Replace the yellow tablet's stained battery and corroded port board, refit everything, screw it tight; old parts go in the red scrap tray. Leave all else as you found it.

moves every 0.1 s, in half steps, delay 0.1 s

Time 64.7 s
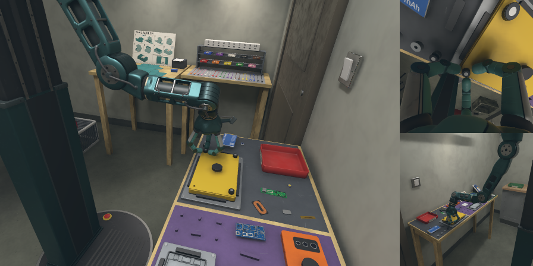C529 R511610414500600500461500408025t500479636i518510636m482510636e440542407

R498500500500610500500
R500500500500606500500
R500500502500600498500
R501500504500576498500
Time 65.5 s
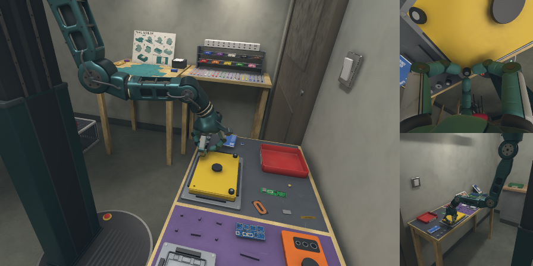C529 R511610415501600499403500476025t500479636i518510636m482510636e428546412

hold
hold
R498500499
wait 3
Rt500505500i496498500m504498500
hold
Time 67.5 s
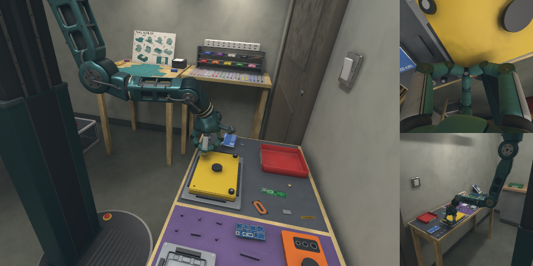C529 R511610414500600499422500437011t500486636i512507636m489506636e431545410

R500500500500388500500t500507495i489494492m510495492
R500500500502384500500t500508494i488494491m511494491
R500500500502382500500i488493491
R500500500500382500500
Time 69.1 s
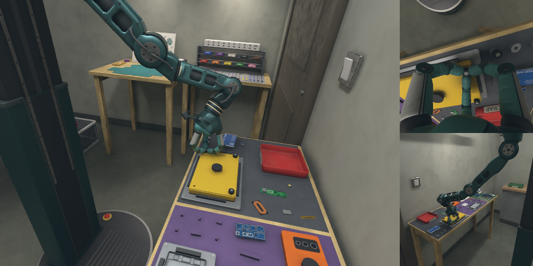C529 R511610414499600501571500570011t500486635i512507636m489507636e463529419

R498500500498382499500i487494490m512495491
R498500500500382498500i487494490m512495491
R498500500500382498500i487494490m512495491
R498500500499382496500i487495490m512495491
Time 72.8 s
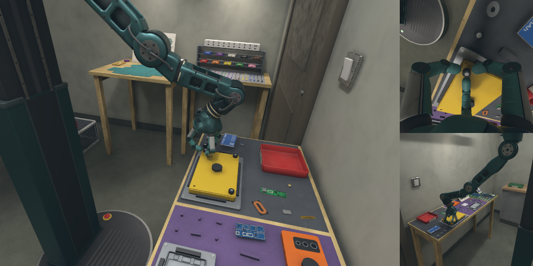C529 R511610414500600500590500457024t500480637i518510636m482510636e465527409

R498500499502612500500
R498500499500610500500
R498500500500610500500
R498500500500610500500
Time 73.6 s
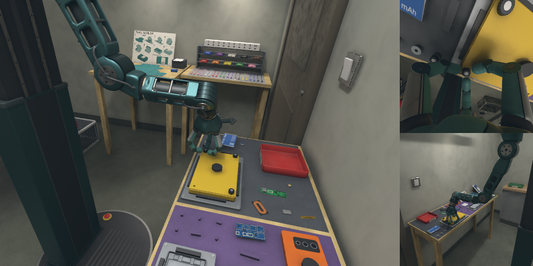C529 R511610414500600500454500411024t500480637i518510636m482510636e437543408

R500500500500606498500
R500500502500602498500
R500500502500580498500
R503500503501542498500
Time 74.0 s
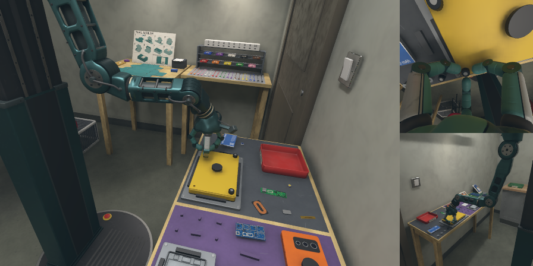C529 R511610414500600499406500466024t500480637i518510636m482510636e428546411

hold
hold
hold
Rt500505500i496498500m504498500
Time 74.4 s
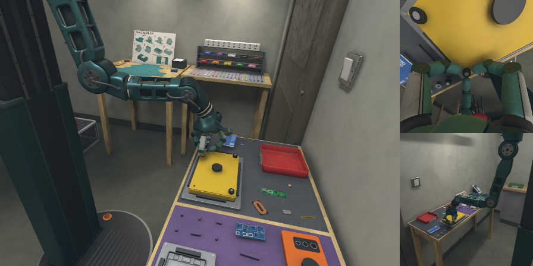C529 R511610414501600500403501476024t500480637i518510636m482510636e428546412

hold
Rt500505500i496498500m504497500
Rt500504500i496497500m504497500
Rt500502500i496497500m504497500
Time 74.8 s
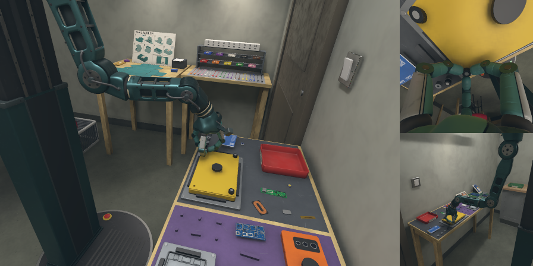C529 R511610415501600500403501476013t500486637i513508637m487507637e428546412

Rt500499500i500500499m502499500
Rt500503497i496497496m504498496
Rt500507495i491495493m509495493
Rt500508495i490494493m509495493
Rt500506496i492495495m508496495
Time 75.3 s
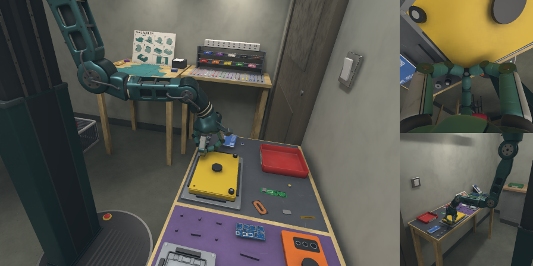C529 R511610415501600500403501476011t500486636i513507636m489507636e428546412

R498498499499484502500
R498498499499446502500
R498500499500412500500t500506496i491495494m508495494
R500500498502392500500t500508495i490494493m509495493
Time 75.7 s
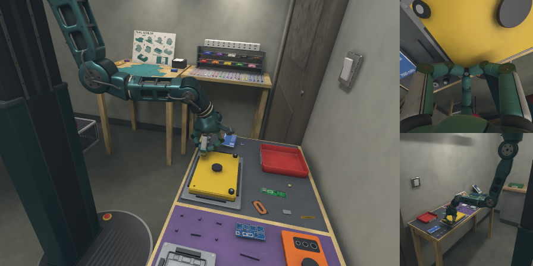C529 R511610414500600499416500445011t500486636i512507636m489506636e431545410

R500498498502384500500i489493492m510494492
R500498500500382500500t500509494i488493491m511493491
R500498500500384500500
R500498500500384502500
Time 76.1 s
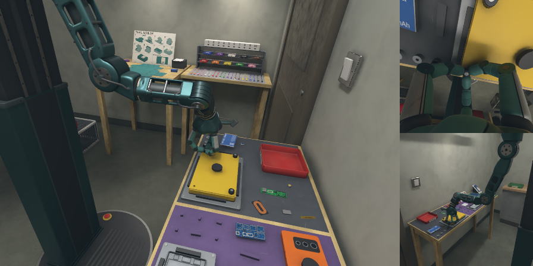C529 R511610414501600499474499403011t500486636i512507636m489506636e443541407

R500498500500384502500
R500498500500384502500
R500498500500384502500
R500498502500382502500
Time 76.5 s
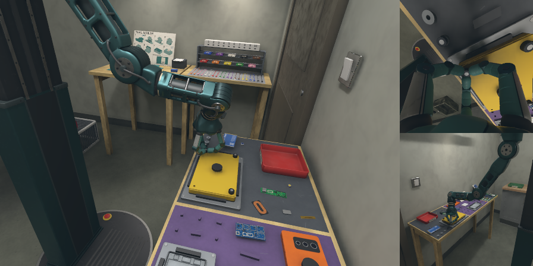C529 R511610414500600500554500416011t500486636i512507636m489506636e460532407

R500498502500382500500
R500498502502384500500
R499498502500384500500
R499498502500384500500
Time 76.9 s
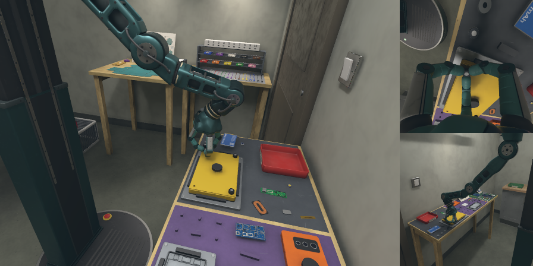C529 R511610414500600501599500484011t500486636i512507636m489506636e469524412

R499498502500384500500
R499498502500384500500
R499500502498382499500
R499500502498382499500
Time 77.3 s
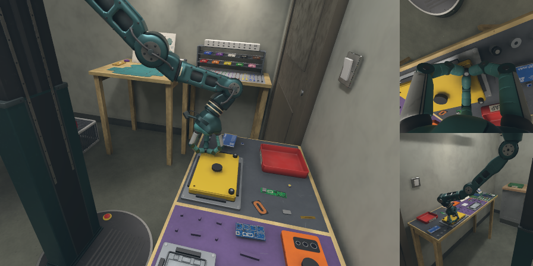C529 R511610414499600501578500563011t500486636i512507636m489507636e463529419

R499500502500384498500
R498500500500384500500
R496500501500382498500
R496500501501382498500
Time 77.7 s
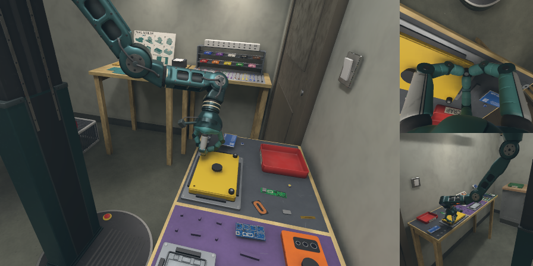C529 R511610414498600500506500600011t500486636i512507636m489507636e448538420

R496500501501382498500
R496500501501382498500i489492491m511493491
R496500501501384498500i489492491m511493491
R498498500501390498500i489492491m511493491
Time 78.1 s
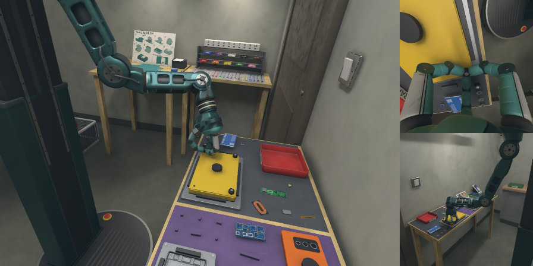C529 R511610414498600499430499571011t500486636i512507636m489507636e434544416

R498500500501400498500i489492491m511493491
R498498499501430496500i489492490m511493491
R498498499501468496500i489492490m511493491
Ri489492491m511493491
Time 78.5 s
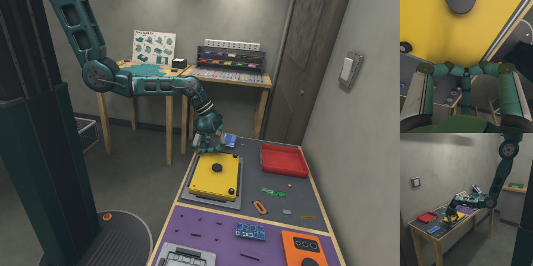C529 R511610414499600499402500519011t500486636i512507636m489507636e429546413

Ri489492491m511493491
Rt500508495i490492492m510493492
R498498500504506499500t500503498i495496497m505497497
R498498500504512499500t500499500i500500501m501500500
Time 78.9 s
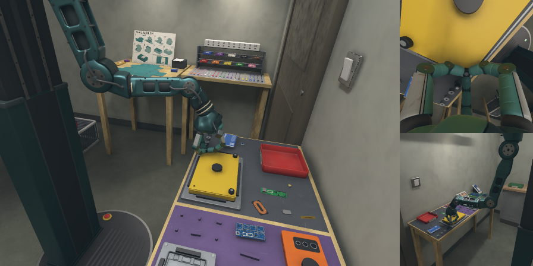C529 R511610414499600499402500519011t500486636i512507636m489507636e428546413

R498500500501526498500t500499500i501501500m499501500
R500500500500544498500t500499500i502501500m498501500
R498500500500570500500t500498499i502501499m498501499
R500500500502594500500t500496499i503502499m497502499
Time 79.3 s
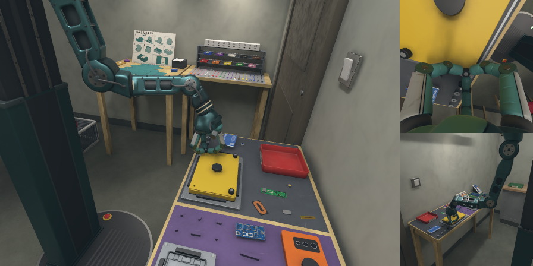C529 R511610414499600499412500548016t500483637i514508636m486508636e431545415

R502500501500608498500t500495500i504502500m495503500
R502498501500612498500t500496500
R502498501500612500500t500499501m498501501
R502498501500612500500
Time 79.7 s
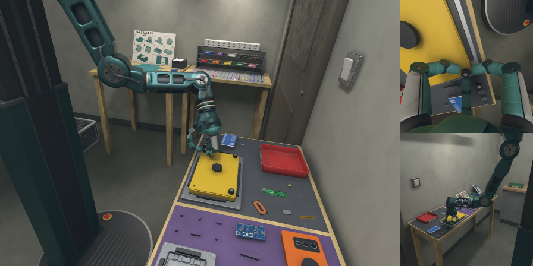C529 R511610414500600500472500596025t500479636i518510636m482510636e442541418

R502500500500612500500t500501500
R502500500500610502500
R500500500500610502500
R500498500500610500500
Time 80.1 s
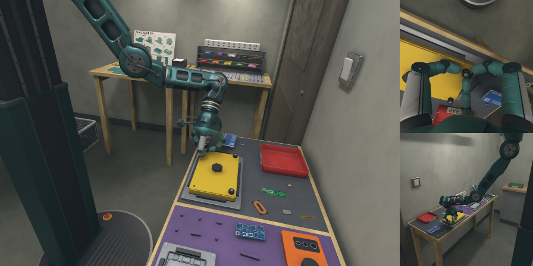C529 R511610415500600500549500587024t500480636i518510636m482510637e458533420

R500498498500612500500
R501498498500612500500
R501500498500610502500
R500500498500610500500
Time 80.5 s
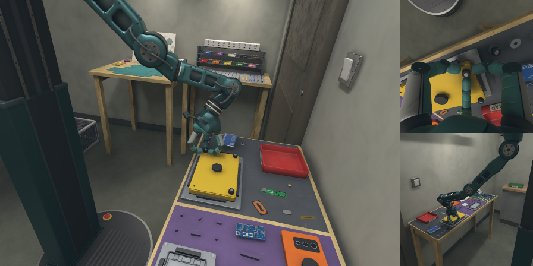C529 R511610415500600500597500526024t500480636i518510636m482510637e469524415

R500500500500612500500
R500500500502612500500
R500498498502610500500
R500500498500610500500
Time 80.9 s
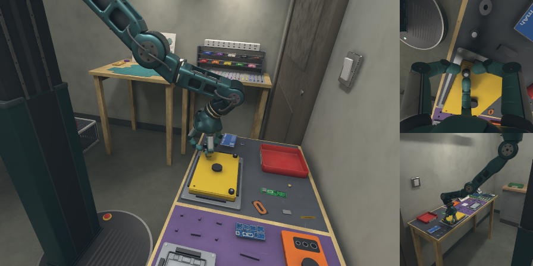C529 R511610414500600500586500448024t500480636i518510636m482510637e465527409

R498500500500612500500
R500500500500612500500
R498500500502610500500
R498500500502610500500
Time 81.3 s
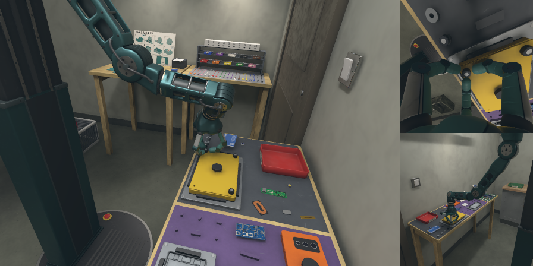C529 R511610414500600500523500403024t500480636i518510636m482510637e452536406

R498502499500610500500
R498502499500612500500
R498500500500612498500
R499500502500610498500
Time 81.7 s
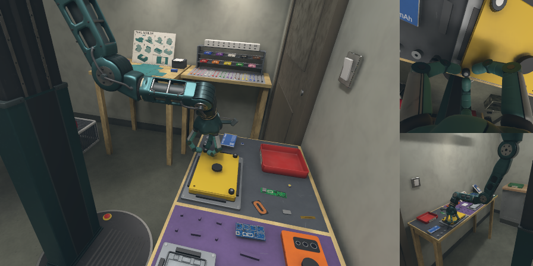C529 R511610414500600500446500416024t500480636i518510636m482510637e437543408

R499500502500606500500
R500500502500600500500
R502500501500580498500
R502500501500544498500
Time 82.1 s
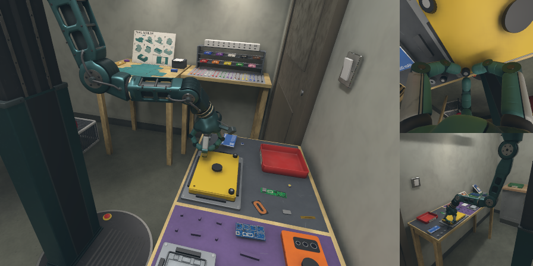C529 R511610414501600500403501474024t500480636i518510636m482510637e429546411

hold
hold
hold
Rt500505500i496498500m504497500
hold
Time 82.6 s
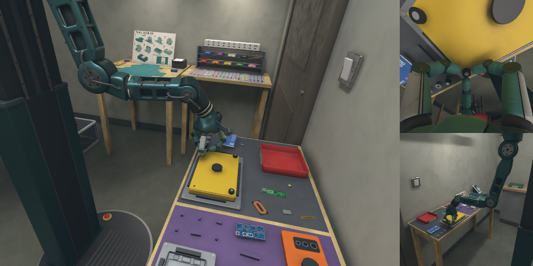C529 R511610414501600500403500476020t500482636i516509636m484509637e428546412

Rt500504500i496498500m505497500
Rt500504500i496498500m505497500
Rt500504500i496498500m505497500
Rt500500499i499500499m501499499
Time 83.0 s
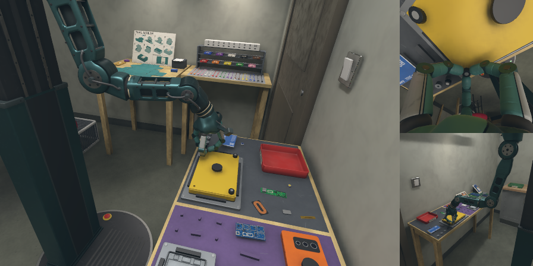C529 R511610415501600500403500476012t500486637i513508637m488507638e428546412

Rt500502497i495497496m505497495
Rt500506494i490494492m510494491
Rt500509494i487493491m512493490
hold
R500498500500482500500
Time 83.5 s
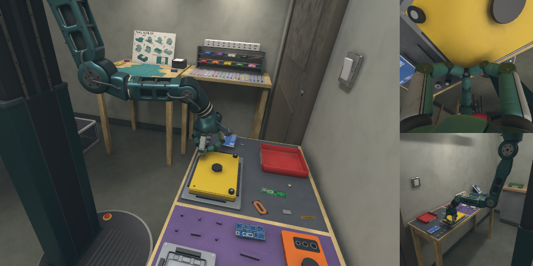C529 R511610414500600500403500476011t500486635i512507636m489506636e428546412

R500498500500444500500
R500498498500410500500
R500498498500394500500
R500498500500386500500
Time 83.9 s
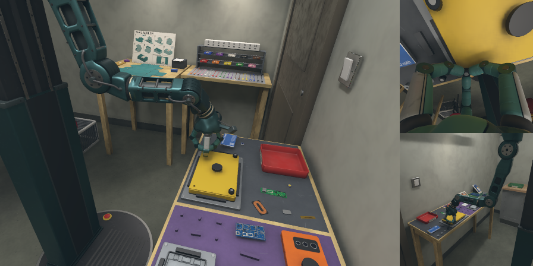C529 R511610414500600499429500429011t500486635i512507636m489506636e433544409

R500498500502382500500
R500498500502382500500
R500498500500384500500
R500498500500384500500
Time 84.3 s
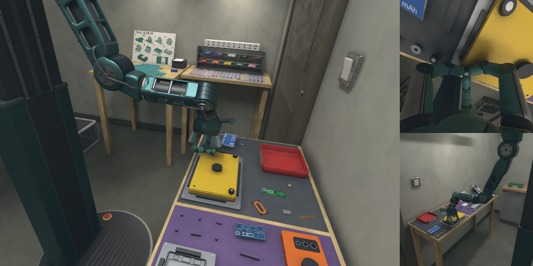C529 R511610414501600500505500400011t500486635i512507636m489506636e447539406

R500498500500384502500
R500498502500384502500
R500498502500384500500
R500498502500382500500
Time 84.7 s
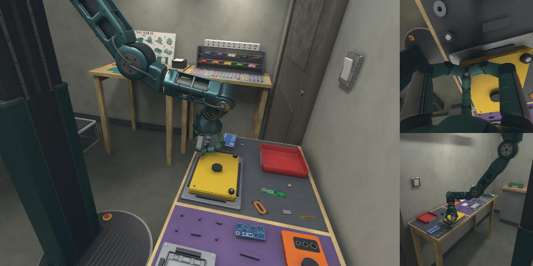C529 R511610414500600500571500429011t500486635i512507636m489506636e463529408

R499498502498382500500
R499498502498384500500
R499498502500384500500
R499498502500384500500
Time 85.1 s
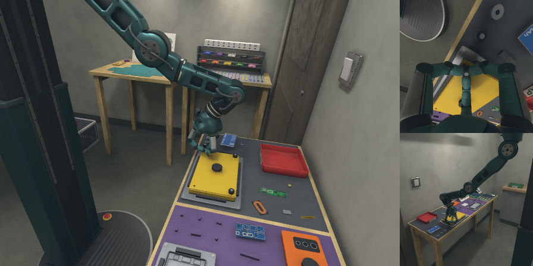C529 R511610414500600501600500505011t500486635i512507636m489506636e469524414

R499500502498382500500
R498500500498382499500
R498500500500382498500
R498500500500384498500
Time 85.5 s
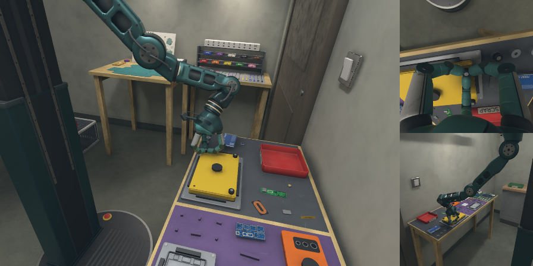C529 R511610414499600501563500578011t500486635i512507636m489507636e459531419

R496500501500382498500
R496500501500382498500
R496500501500382498500i488493490
R498500500500382498500
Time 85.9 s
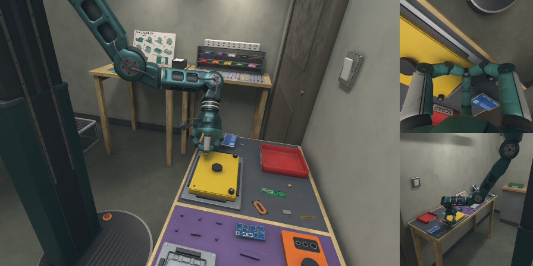C529 R511610415498600500474500597011t500486635i512507636m489507636e444540419

R498500499501382498500
R498500499501384498500
R498500499501392496500
R498500499501400496500
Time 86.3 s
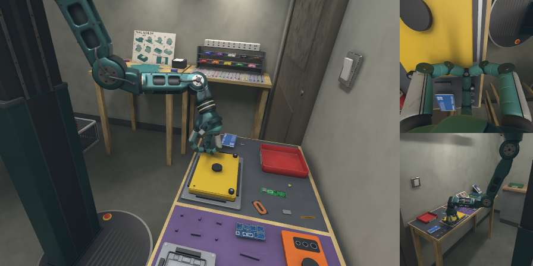C529 R511610415498600499417499555011t500486635i512507636m489507636e431545415

R500494498501430498500
R500490498501468498500
R500484500
R498480500
